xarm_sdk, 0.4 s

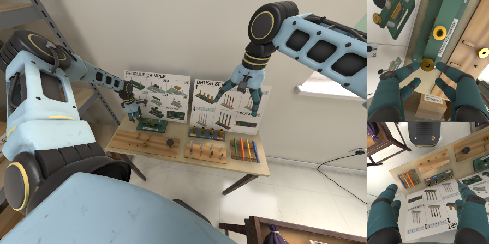R 487 46 369, 0 0 -100, 0 100 0, 112, tips 19 -66 131, 19 66 131, -19 66 131, -19 -66 131. L 396 537 89, 0 0 -100, -74 -67 0, 29, tips 19 23 131, 19 -23 131, -19 -23 131, -19 23 131. Base. Camera 119 41 661, 54 32 -78, 51 -86 0
right.set_servo_cartesian([487.3, 45.8, 368.5, -179.9, -0.1, 180.0])
right.set_gripper_position(850)
right.move_thumb(18.6, -65.9, 131.2)
right.move_index(18.6, 65.7, 131.2)
right.move_middle(-18.6, 65.7, 131.2)
right.move_ring(-18.6, -65.7, 131.2)
left.set_servo_cartesian([396.5, 537.4, 88.6, 179.9, -0.2, -48.1])
left.set_gripper_position(224)
left.move_thumb(18.6, 22.6, 130.8)
left.move_index(18.6, -23.0, 131.0)
left.move_middle(-18.6, -22.6, 130.9)
left.move_ring(-18.6, 23.0, 130.9)
base.move(0.0, 0.0, 0.0)

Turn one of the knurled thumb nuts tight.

right.set_servo_cartesian([487.2, 45.9, 368.5, -179.9, -0.1, 180.0])
left.set_servo_cartesian([390.5, 519.9, 88.8, 179.9, 0.1, 15.6])
left.move_thumb(18.5, 23.2, 130.9)
left.move_index(18.6, -23.6, 130.8)
left.move_middle(-18.6, -23.1, 130.8)
left.move_ring(-18.6, 22.9, 130.9)
base.move(-0.1, -0.1, 0.0)
